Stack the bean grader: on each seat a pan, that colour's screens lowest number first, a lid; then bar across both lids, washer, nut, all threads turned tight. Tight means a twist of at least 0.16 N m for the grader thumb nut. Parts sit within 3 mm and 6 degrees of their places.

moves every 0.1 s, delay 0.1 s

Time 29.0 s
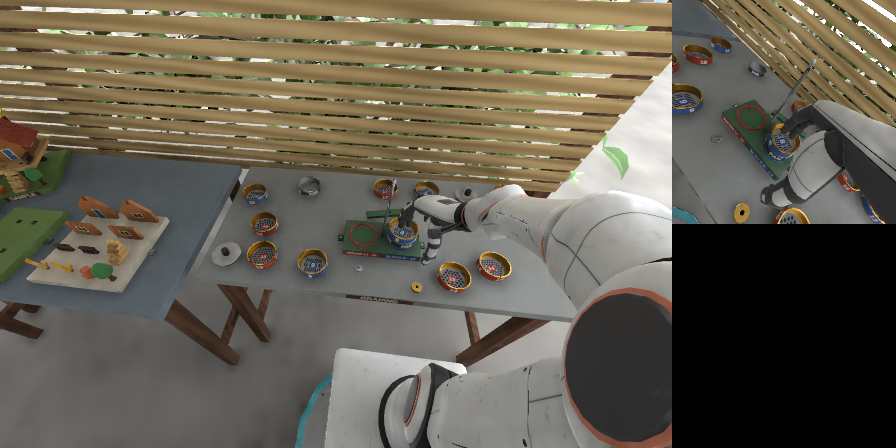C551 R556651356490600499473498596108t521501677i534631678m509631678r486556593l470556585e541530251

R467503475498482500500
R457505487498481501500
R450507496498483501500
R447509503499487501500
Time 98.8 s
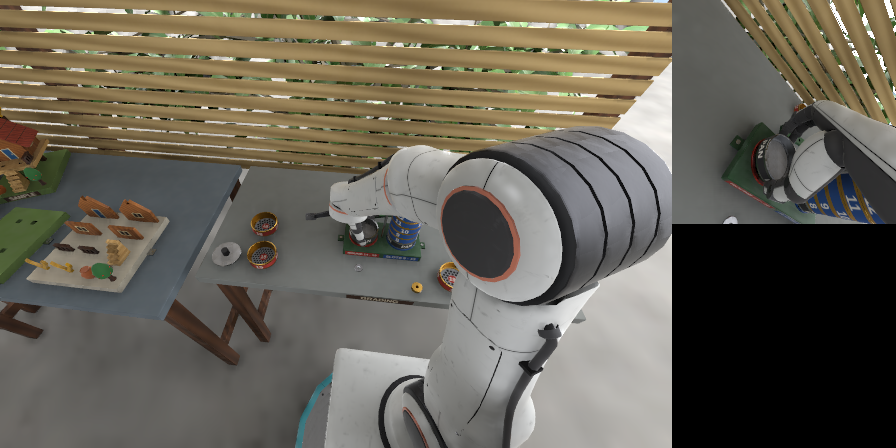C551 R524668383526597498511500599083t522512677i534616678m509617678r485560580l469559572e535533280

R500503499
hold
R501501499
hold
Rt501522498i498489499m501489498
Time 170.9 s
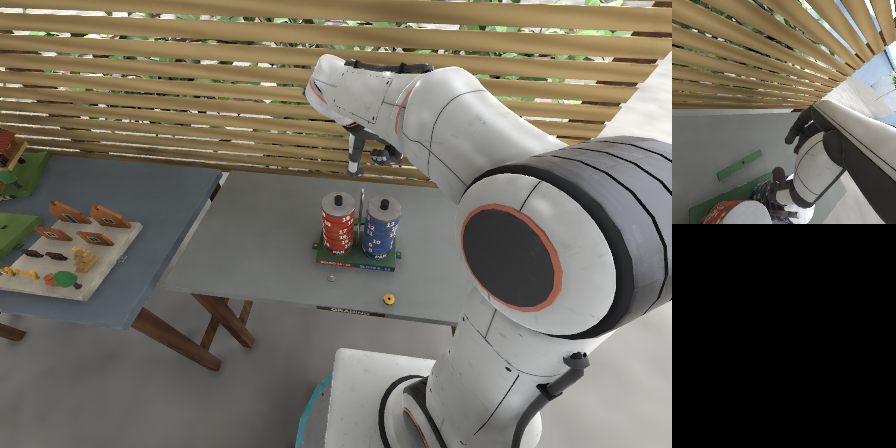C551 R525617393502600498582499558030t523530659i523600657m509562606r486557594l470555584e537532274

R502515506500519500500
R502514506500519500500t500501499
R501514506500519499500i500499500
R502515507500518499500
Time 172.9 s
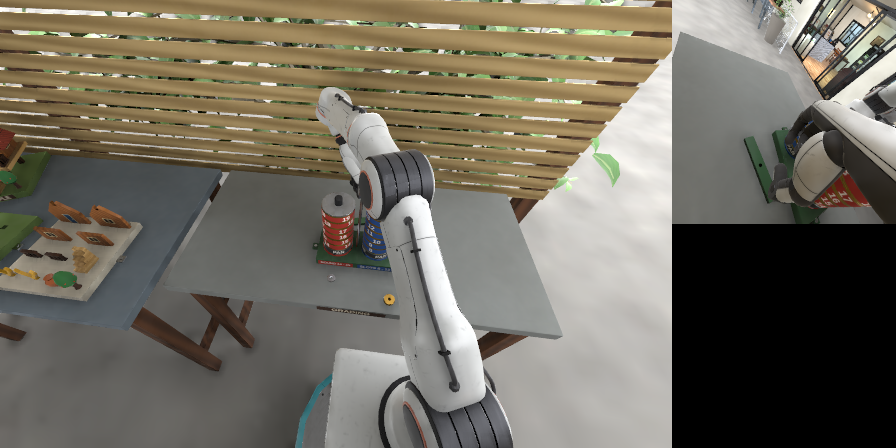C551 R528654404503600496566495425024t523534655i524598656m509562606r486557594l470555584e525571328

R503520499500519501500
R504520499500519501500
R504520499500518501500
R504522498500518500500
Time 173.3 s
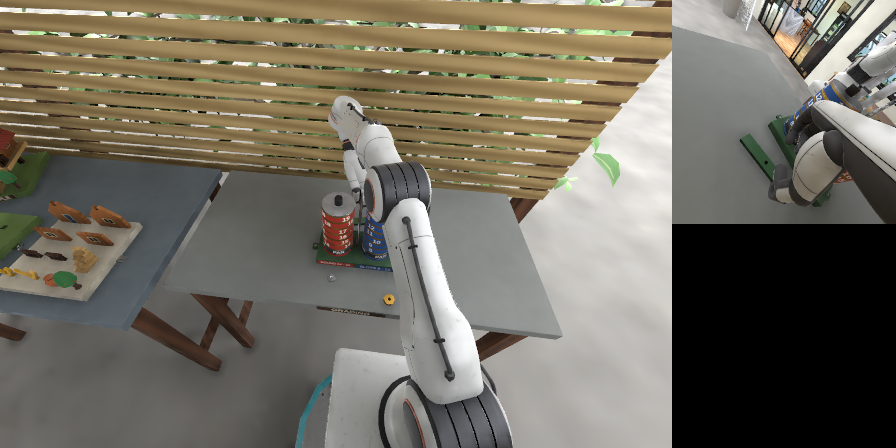C551 R529663404502600496542495409024t523534655i524598656m509562606r486557594l470555584e528581334

R502522498500519500500
R502521498500517501500
R502520498501514501500
R501514498501510501500
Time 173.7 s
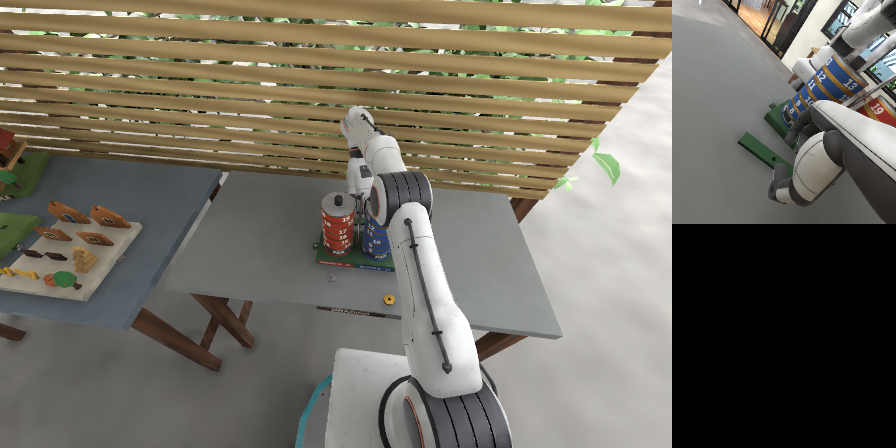C551 R530673404501600495516494401024t523534655i524598656m509562606r486557594l470555584e532589338

R500508499501506501500
hold
hold
hold
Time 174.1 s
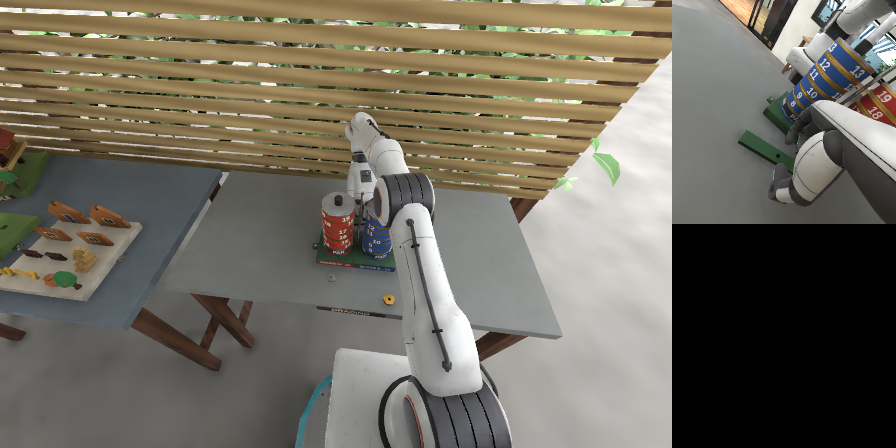C551 R530677404501600495508495400024t523534655i524598656m509562606r486557594l470555584e534591339

hold
R500505497t501503500i500497500
R500511495i500498499m500500499
R500515494500499500500t501506498i501495498m500500496r500501497l500501498
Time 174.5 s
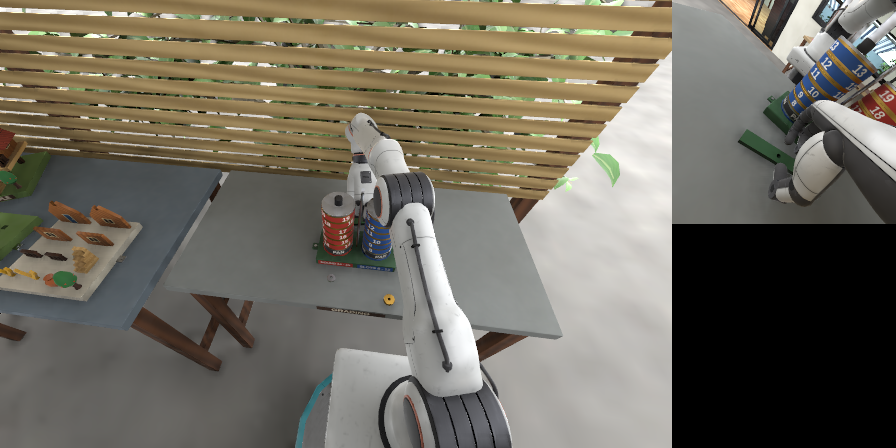C551 R529679403501600495508495400022t524536655i524597656m509562606r486557594l470555584e534590339

R500514496t500500499i500499500m500500499r500501500l501500500
R500512497t500503499i501496499m500500499r500501499l501500499
R501508498t500499501i500500501m500500502r500500502l500500502
R501503499t500501501i500498500m500500501r500499500l500500501
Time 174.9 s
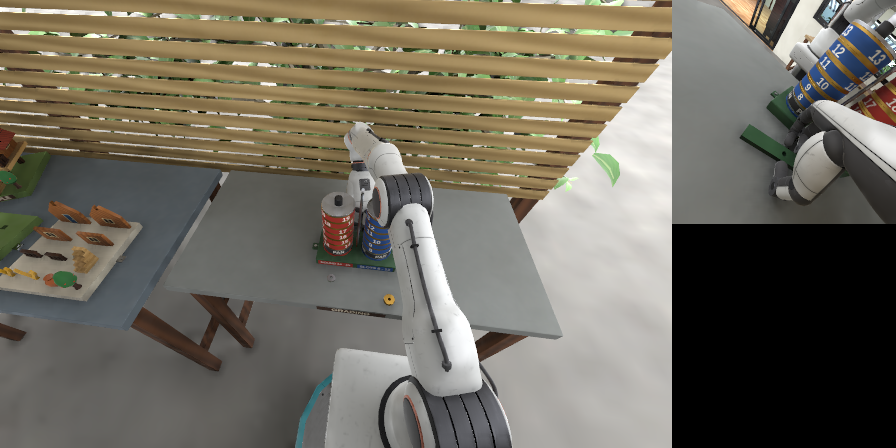C551 R529685402501600495509495401017t524539653i524594655m509562604r486558593l470555583e533591339

Rt500499501i499502501m500500502r500500501
R501500499
Rt500498501
Rt500501501i500498500
Rt500504501i500496501
R501499499
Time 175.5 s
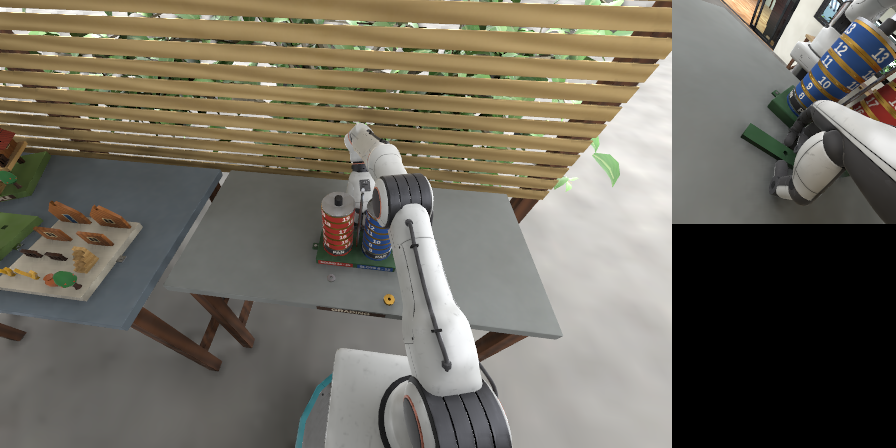C551 R529685402501600496509495401016t524540654i524594656m509562605r486557594l470555585e533592339

R501499498i501495500
Rt500498500i501494500
Rt500497500
Rt500500499i500498499m500500499
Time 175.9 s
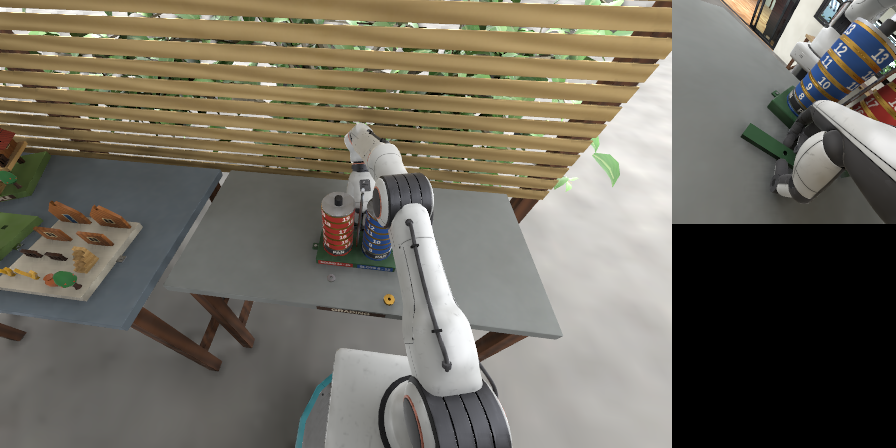C551 R530685402501600495509495401012t524542655i525589657m509562605r486557594l470555585e533591339

Rt501506498i500497498m500500496r500500497l500501497
Rt501510497i501494497m500499495r500500496l501501496
R500499499i501494497m500500495r500500496
Rt501509497i501492496m500500495r500500496l501501496
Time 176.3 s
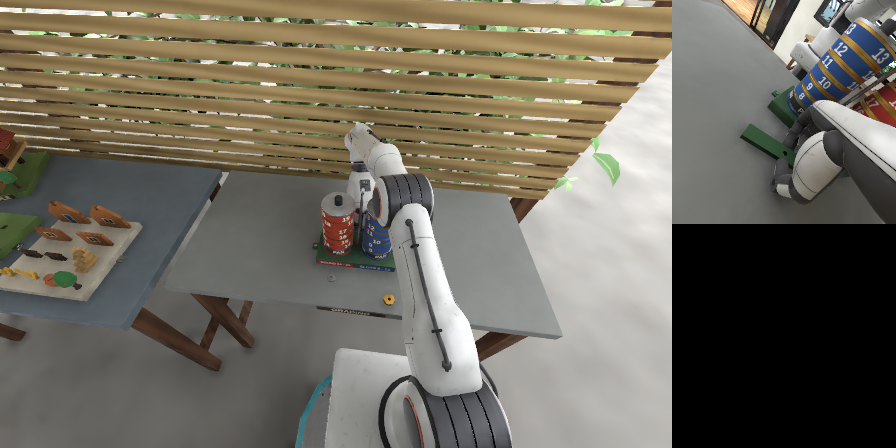C551 R530685402501600495509495401010t524543654i525588656m509561601r486557590l470556581e533591339

Rm500500496r500500496
Rm500500496r500500496l501501497
Rm500500496r500501496l500501497
Rm500500496r499501496l500501497
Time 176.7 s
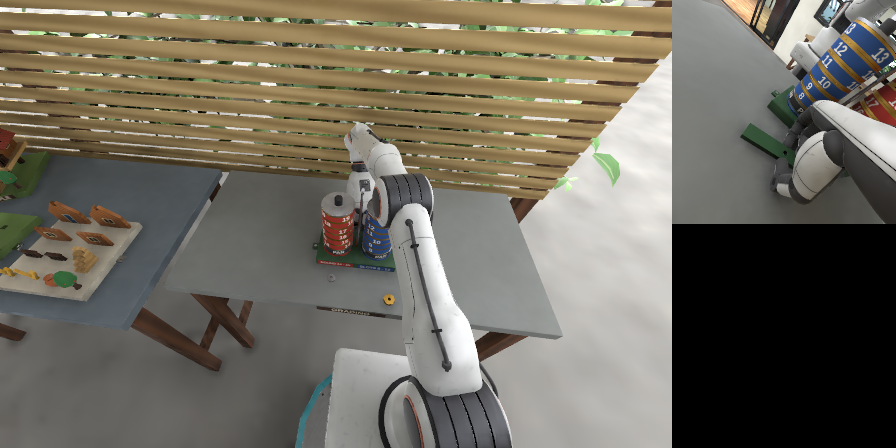C551 R529685402501600495509495401009t524544654i525588656m509561596r486557586l470557578e533591339

Rm500500496r499501496l500501497
hold
R501496499m500501497r500501497l500501497
R501493499
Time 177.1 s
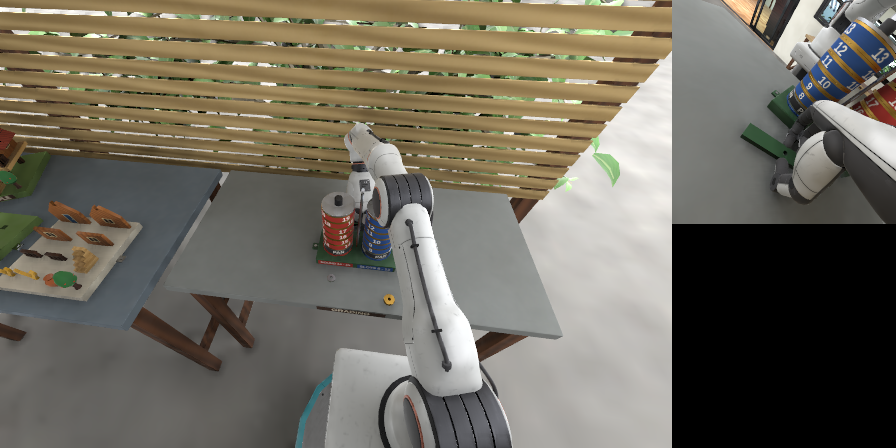C551 R529685402501600495509495401009t524544654i525588656m509562591r486558582l469559574e533591339

R501489499m500502498r500502498
R500484499500499500500
R500474500500494500500
R499466501500489500500
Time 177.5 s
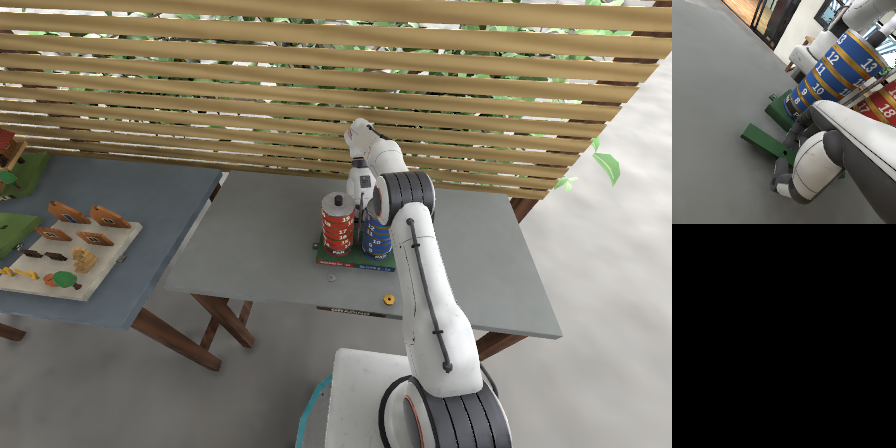C551 R529680402501600495511495401010t524544654i525588656m509564589r486560579l469559572e533589338

R497467500500485500500
R497472500500482499500
R497476499499481499500
R497477499499481499500
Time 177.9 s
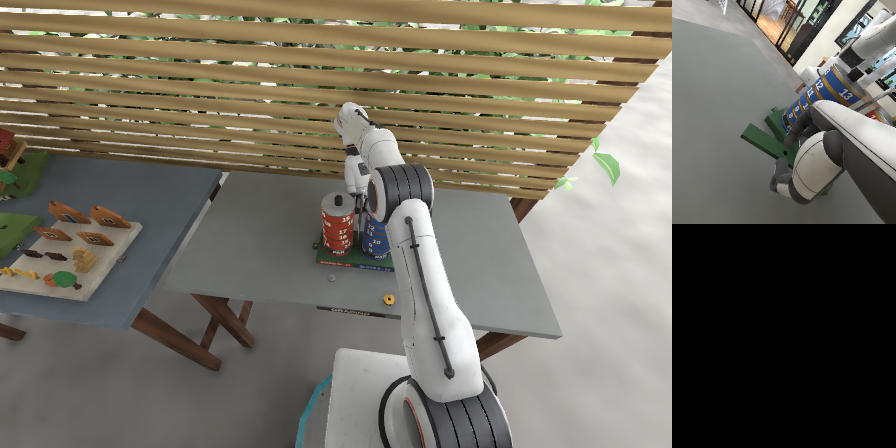C551 R528666403501600496534496406010t524544654i525588656m509564589r486560579l469559572e530583335

R497478499500481499500
R498479499500481499500
R498480499500481500500
R497480499500482500500
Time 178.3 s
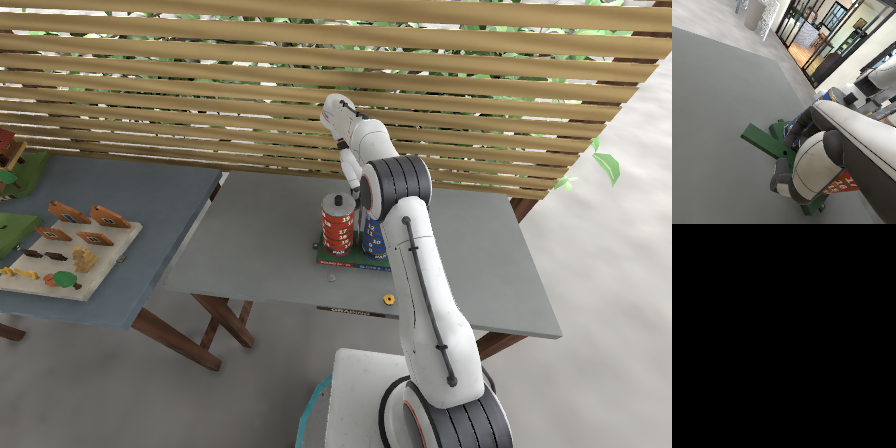C551 R527658403502600496560495420010t524544654i525588656m509564589r486560579l469559572e526575331

R497480499500482499500
R497480500500481499500
R497480500500481499500
R497481499500482499500
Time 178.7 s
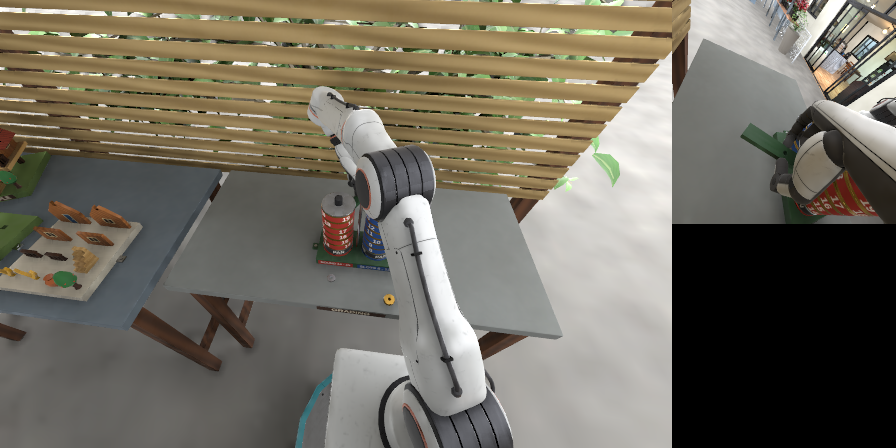C551 R525649404503600497580495440010t524544654i525588656m509564589r486560579l469559572e523567325

R497481499501482500500
R496480499501481500500
R496480498500481500500
R496480498500481500500
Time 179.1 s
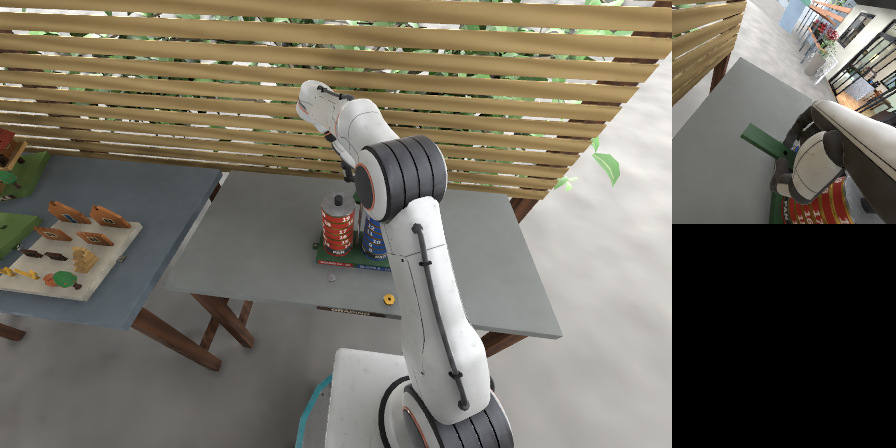C551 R523641404504600498594495466010t524544654i525588656m509564589r486560579l469559572e522558317

R497481497501482500500
R497480496501482500500
R497480495500482499500
R497480494500481499500
